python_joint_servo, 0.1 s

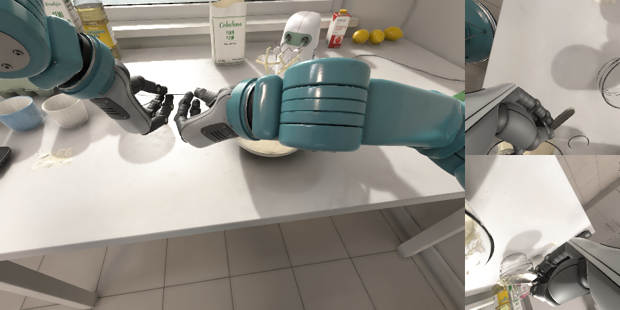R joints 101 30 -68 133 -141 70 118, 576 8 168, 97 22 -6, -21 77 -60, 0, tips 15 37 124, 24 52 125, 6 50 124. L joints 116 37 -70 120 76 -81 -117, 605 65 162, 86 -43 -29, 33 4 94, 0, tips 15 -40 123, 25 -51 125, 6 -51 125. Torso joints 66. Camera 270 -11 360, 67 -9 -74, -14 -99 0
right.servo_j([1.766, 0.530, -1.182, 2.319, -2.454, 1.218, 2.061])
right.gripper.move(0.000)
right.move_thumb(0.015, 0.037, 0.124)
right.move_index(0.024, 0.052, 0.125)
right.move_middle(0.006, 0.050, 0.124)
left.servo_j([2.020, 0.642, -1.229, 2.086, 1.321, -1.418, -2.050])
left.gripper.move(0.000)
left.move_thumb(0.015, -0.040, 0.123)
left.move_index(0.025, -0.051, 0.125)
left.move_middle(0.006, -0.051, 0.125)
torso.move(0.066)

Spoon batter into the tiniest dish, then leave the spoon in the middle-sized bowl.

right.gripper.move(0.005)
right.move_thumb(0.015, 0.033, 0.124)
right.move_index(0.024, 0.058, 0.125)
right.move_middle(0.006, 0.056, 0.124)
left.move_thumb(0.020, -0.076, 0.102)
left.move_index(0.018, -0.034, 0.116)
left.move_middle(0.004, -0.031, 0.112)
